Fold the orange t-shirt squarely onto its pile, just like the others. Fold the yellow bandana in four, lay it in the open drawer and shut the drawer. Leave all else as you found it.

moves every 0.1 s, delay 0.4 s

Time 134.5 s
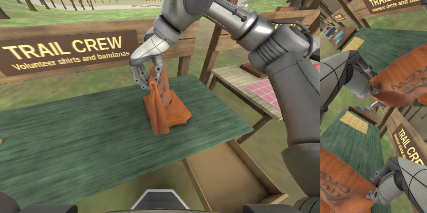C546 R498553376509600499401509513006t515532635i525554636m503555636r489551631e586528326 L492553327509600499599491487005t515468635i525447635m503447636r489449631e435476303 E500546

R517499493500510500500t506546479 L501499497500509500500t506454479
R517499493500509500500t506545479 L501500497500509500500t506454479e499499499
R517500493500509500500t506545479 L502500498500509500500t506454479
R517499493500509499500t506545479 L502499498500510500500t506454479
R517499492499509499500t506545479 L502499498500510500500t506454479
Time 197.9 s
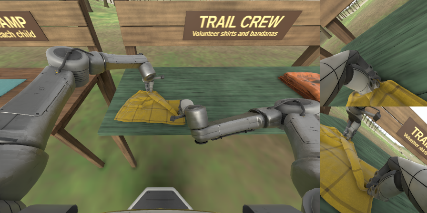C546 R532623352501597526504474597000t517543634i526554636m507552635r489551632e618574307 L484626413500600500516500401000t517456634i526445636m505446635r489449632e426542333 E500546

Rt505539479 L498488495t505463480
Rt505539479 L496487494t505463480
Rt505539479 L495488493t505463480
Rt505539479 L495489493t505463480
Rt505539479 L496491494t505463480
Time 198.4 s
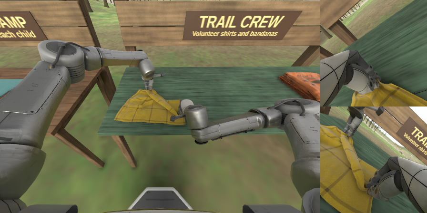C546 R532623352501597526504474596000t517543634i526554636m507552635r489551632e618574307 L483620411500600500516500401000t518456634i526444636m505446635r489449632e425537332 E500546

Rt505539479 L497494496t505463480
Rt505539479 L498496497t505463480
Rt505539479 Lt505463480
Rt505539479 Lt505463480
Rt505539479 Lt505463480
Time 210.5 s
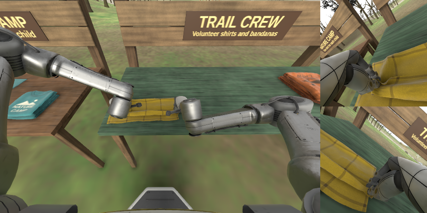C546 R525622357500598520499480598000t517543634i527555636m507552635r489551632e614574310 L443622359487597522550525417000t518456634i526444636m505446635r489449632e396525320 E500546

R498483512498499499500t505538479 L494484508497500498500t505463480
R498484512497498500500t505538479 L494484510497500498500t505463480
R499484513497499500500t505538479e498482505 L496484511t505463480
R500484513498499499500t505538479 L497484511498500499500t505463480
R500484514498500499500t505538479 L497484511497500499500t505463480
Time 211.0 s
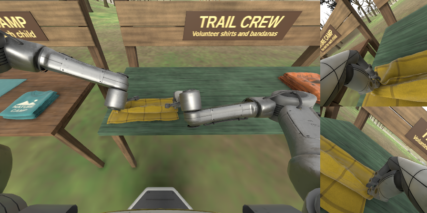C546 R524616361499598517498483598000t517543634i527555636m507552635r489551632e613570312 L441616362489598518551521416000t518455634i526444636m505446635r489449632e393520317 E500546

R500485514498500500500t505538479 L497484513497500498500t505463480
R500485515498500500500t505538479 L497485514t505463480
R501485515498500500500t505538479 L498485515498500499500t505463480
R501485515t505538479 L498485515498500499500t505463480
R501486515498500499500t505538479 L498485516498500499500t505463480
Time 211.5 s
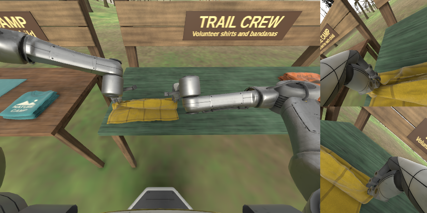C546 R523608369499599512496488599000t517543634i527555636m507552635r489551632e611561315 L440608368492599512551515415000t518455634i526444636m505446635r489449632e389515312 E500546

R501487516498500499500t505538479 L498487516498500499500t505463480
R501487517498500500500t505538479 L498488517498500498500t505463480e504497501
R501488516498500500500t505538479 L498489517498500498500t505463480
R501489516t505538479e494490504 L498490516498500499500t505463480
R500490517499500499500t505538479 L498491516t505463480
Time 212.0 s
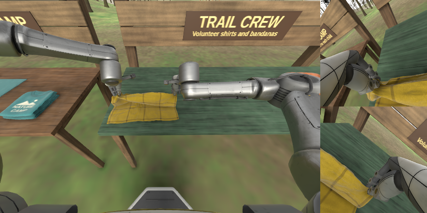C546 R523602376499600508496492600000t517543634i527555636m507552635r489551632e610556317 L440601376494599509552511415000t518455634i526444636m505446635r489449632e388513311 E500546

R500490518499500499500t505538479 L498492516499500499500t505463480
R500490518499500500500t505538479 L498492516498500499500t505463480
R501490518499500500500t505538479 L498493515t505463480
R501491518499500500500t505538479 L498493516499500499500t505463480
R501492518499500500500t505538479 L498493516499500499500t505463480
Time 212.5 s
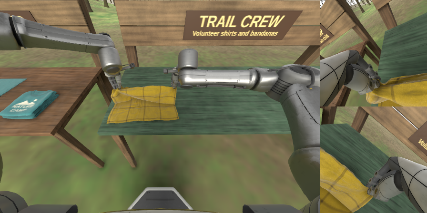C546 R522596386500600505496495600000t517543634i527555636m507552635r489551632e605550320 L439596385497600505552506415000t518455634i526444636m505446635r489449632e390512312 E500546

R500492519499500499500t505538479 L498494516499500499500t505463480
R501493519499500499500t505538479 L498496516499500499500t505463480
R500495519499500500500t505538479 L497497517499500499500t505463480
R501498519499500500500t505538479 L498498518499501500500t505463480
R501501520t505538479e487500506 L498501519t505463480
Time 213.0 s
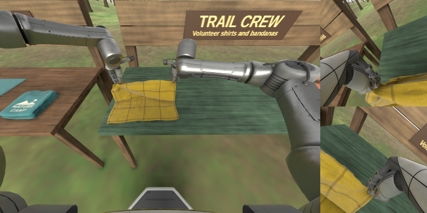C546 R522592395500600502496498600000t517543634i527555636m507552635r489551632e601548322 L439593394499600502552502415000t518455634i526444636m505446635r489449632e392513314 E500546

R500504521t505538479e486501507 L498505520500500500500t505463480
R501505517t505538479m498487493 L498506517t505463480
R501504510t505538479 L498504510t505463480
R502499499t505538479 L499499498t505463480
R502494487t505538479 L500493487t505463480
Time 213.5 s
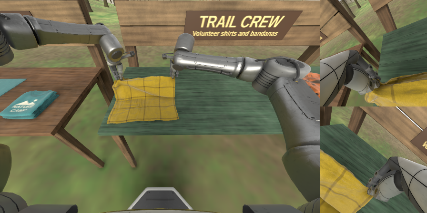C546 R522592406499600500496500600000t517543634i527555636m507552635r489551632e594548325 L439594404500600500552500414000t518455634i526444636m505446635r489449632e397517318 E500546

R503491479t505538479 L500491479t505463480
R503491476t505538479 L500492475t505463480
R503495477t505538479 L500495476500500501500t505463480
R503500479501500499500t505538479 L500499479501500502500t505463480
R503504480502500500500t505538479 L500504480502500502500t505463480
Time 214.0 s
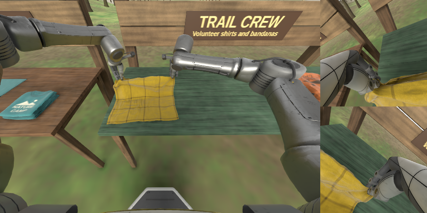C546 R522592405500600500496500600000t517543634i527555636m508552636r489551632e594548325 L439594403500600500552500415000t518455634i526444636m505446635r489449632e397518318 E500546

R503508481503500500500t505538479e511505495 L501507480502500502500t505463480
R503510481t505538479 L501509480502500502500t505463480
R502511481502500499500t505538479 L500511480503500502500t505463480
R503511481503500500500t505538479 L500511481503500502500t505463480
R503512481503500500500t505538479 L500511482502500502500t505463480e502499501
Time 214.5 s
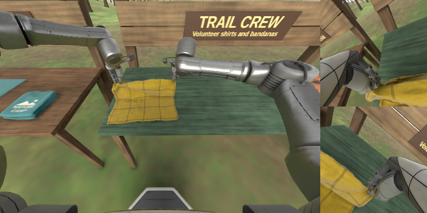C546 R522592394499600504496496600000t517543634i527555636m508553636r489551632e602549322 L439594392499600503552504415000t518455634i526444636m505446635r489449632e391514313 E500546

R502511482502500500500t505538479 L500510483502500502500t505463480e502499501
R502511483t505539479 L500510484502500502500t505463480
R502512483501500499500t505539479 L500511484502500502500t505463480
R503513483502500499500t505538479 L500511485t505463480
R503513483502500500500t505538479 L500511486501500502500t505463480
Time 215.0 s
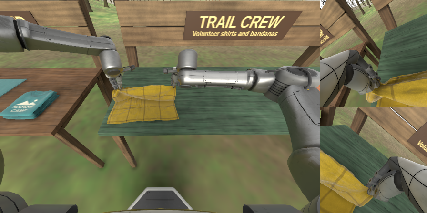C546 R522598386499600508496492600000t517543634i527555636m508553636r489551632e606552319 L439599384496600508552509415000t518455634i526444636m505446635r489449632e390513312 E500546

R502513483502500500500t505539479 L500511486502499502500t505463480
R502514484502500500500t505539480 L500511485502499502500t505463480
R502513484502500500500t505539480e503508497 L499512485502500502500t505463480
R502514484502500500500t505539480 L500513485502500502500t505463480
R502514484502500499500t505538479 L500513485503500502500t505463480
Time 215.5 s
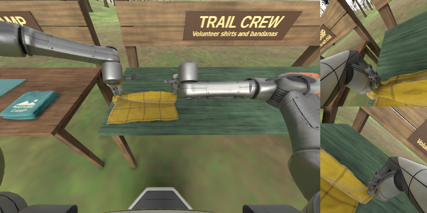C546 R523604378499599511496489599000t517543634i527555636m508553636r489551632e609557317 L440605378494599511551513415000t518455634i526444636m505446635r489449632e390514312 E500546

R502515484502500499500t505538479 L500514484503500502500t505463480
R502515485503500500500t505538479 L500515484503500502500t505463480
R502515486503500500500t505538479 L500516486502500503500t505463480
R502517487502500500500t505538479 L500517487502500503500t505463480
R501516489502500500500t505538479 L500516488503500502500t505463480
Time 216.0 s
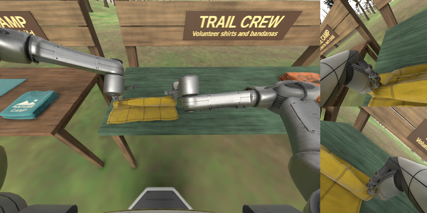C546 R523612370499599515496485599000t517543634i527555636m508553636r489551632e612564315 L440612370491598517551519416000t518455634i526444636m505446635r489449632e391517315 E500546

R501515491502500500500t505538479 L499514490t505463480
R502512493502500499500t505538479 L499512493502500502500t505463480
R502509495t505538479 L499509495t505463480
R502505497t505538479 L499505496t505463480
Rt505538479 Lt505463480
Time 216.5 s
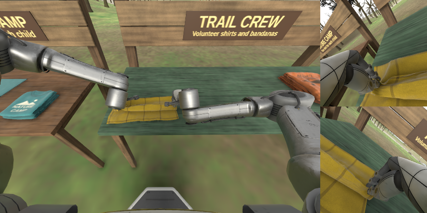C546 R523620364498598520496480598000t517543634i527555636m508553636r489551632e613571312 L440620364488597521550524417000t518455634i526444636m505446635r489449632e393522318 E500546

R501500499t505538479 Lt505463480
Rt505538479 Lt505463480
Rt505538479 L499500499t505463480
Rt504534482i493480490m497490494r500503500 L499500499499500500500t504467483i494521490m501507496r500497500
R502499500497500500500t500511494i498500498m499507499r499513502e499493502 L498499500496502499500t500490495i498502498m501491500r499487502
R501498501494500500500t496481500i499524501m500524501r499531502 L497498501494505498500t495522501i500476501m501476501r500468502
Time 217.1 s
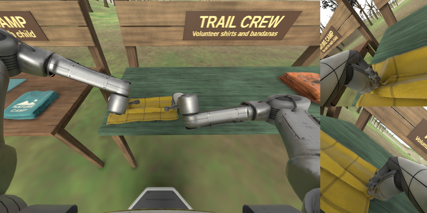C546 R523622363499598520496480598000t517543634i527555636m508553636r489551632e613574312 L440622363487597522550526417000t518455634i526444636m505446635r489449632e395524319 E500546

R500497501493500499500t494465501i500532501m501535501r500532500 L497497501494506497500t494536501i500470500m500466501r500468501
R499496501494500499500t494464501i500531499m500528499r501521499 L498497500493505497500t494537500i500469498m500473500r501480499
R499497500494500500500t497481499i499517498m500516498r501510498 L498497501493505497500t497518499i499483498r500490498
R500498500494500500500i499506499m500506499r500507499 L499497501493505497500i499493499r500493498
R500497501494500500500t500499500i499501500 L499497501494505497500
R500496501494500499500 L499498501494506497500t500499500
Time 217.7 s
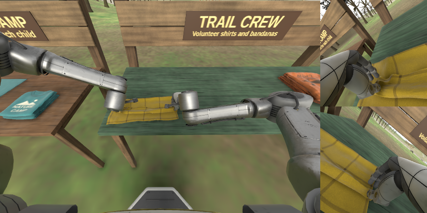C546 R523622364500599513496487599045t514521635i526581637m507582637r488583633e612570313 L440622364491598515545517413046t513480635i526419637m506417636r489417633e390522316 E500546

R500497501493500499500 L498498501493506497500e495495494
R499498501494500500500 L499497501493505497500
R500497501494500500500 L500497502494505497500
R500497500494500500500 L499497502494505497500
R500497500494500500500 L499497501493505497500
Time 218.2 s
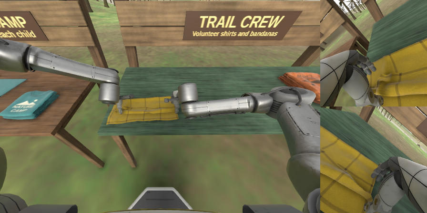C546 R523621364500600503496497600066t512510634i525592636m506592635r489592632e611567314 L439621364496600504538506408066t512490634i525408635m506409635r489408631e386520312 E500546

R499498500494500499500 L499497501493505497500
R500498501493500499500 L499498501494505497500
R500498501493500500500 L499498501494505497500
R500497501494500500500 L499498501493505497500
R500497501495500500500 L499497501495504497500
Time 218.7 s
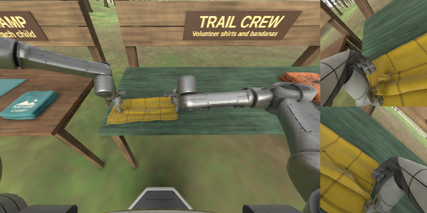C546 R523620364500600491496509600066t512510634i525591635m506592635r489592632e610564316 L439620365500600492529492405065t512490634i525408635m506408635r489408631e383518309 E500546

hold
L500499499499501500500
hold
L501499499500500500500
hold
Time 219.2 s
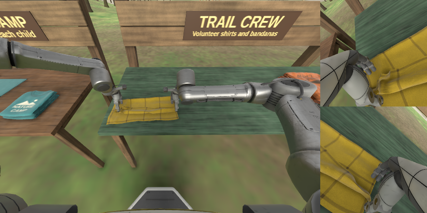C546 R523620365501598479496521598066t512510634i525591635m506592635r489592632e608561318 L438619366504598480520480404065t512490634i525408635m506408635r489408631e380519307 E500546

hold
hold
hold
R497500500 L502499500500501500500
R494500500 L503499501
R489500500499500500500e488498507 L505499502499502500500
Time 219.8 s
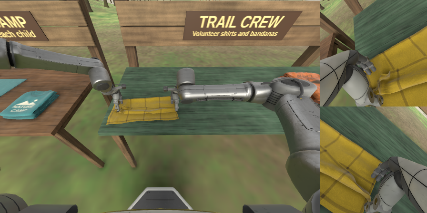C546 R523620365501598479496521598066t512510634i525591635m506592635r489592632e608561318 L438619366504598480519479404065t512490634i525408635m506408635r489408631e380519307 E500546

R486499500 L507499502499502500500
R484499500499500500500 L508500502499503500500
R484499500498500500500 L508500502498504500500
R485499500498499500500 L508500501498504500500
R486500500 L507499501499503499500
R489500500499500500500 L506499500499503499500
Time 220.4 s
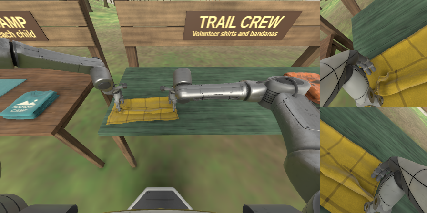C546 R519620365501598478496522597066t512510634i525591635m506592635r489592632e604560320 L440620367504598478517478404065t512490634i525408635m506408635r489408631e382520308 E500546

R491500499498500500500 L506500500498504500500
R494500500 L505501500498504500500
R496501499499499500500 L504501499499503500500
R498502496499499500500 L502501497499502500500
R500502493 L502502493
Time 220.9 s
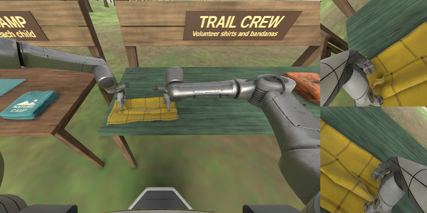C546 R511620366501597475495525597066t512510634i525591635m506592635r489592632e596561324 L444620367503597475510475404065t512490634i525408635m506408635r489408631e384521311 E500546

R501503490 L501503489
R502503487 L501503486
R502501487 L501501486
R501500487 L502499487e500497499
R501499488 L502499486e499496498
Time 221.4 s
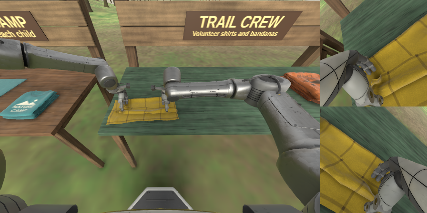C546 R509621364502596473494527596066t512510634i525591635m506592635r489592632e596562324 L445621366501596473506472404065t512490634i525408635m506408635r489408631e384522311 E500546

R501500488 L502499486e498499498
R501499489 L501499487e498499498
R501499488 L501499487e498498498
R501499489 L502499486e498497498
R501499489 L502499486
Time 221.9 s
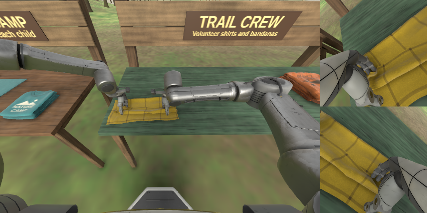C546 R509622359501596473494527596066t512510634i525591635m506592635r489592632e597563323 L446622360502596473506473404065t512490634i525408635m506408635r489408631e383520310 E500546

R502499489 L501499486
R502499489 L501499486
R501499489 L502499486
R501499489 L501499487
R501500488e501497500 L501499487
